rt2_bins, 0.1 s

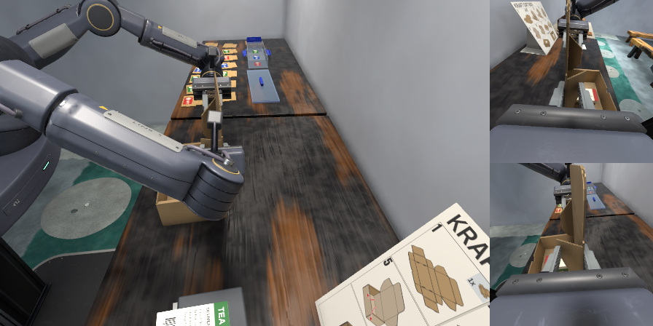R 639 -66 971, -2 94 -34, 100 1 -3, 40. L 638 113 969, -2 -94 -35, -100 1 2, 26. Base. Camera 664 -554 1307, 7 79 -61, 99 -11 -2

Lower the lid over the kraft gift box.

0 128 129 128 128 127 128 255 129 127 128 128 128 128 254 128 128 128
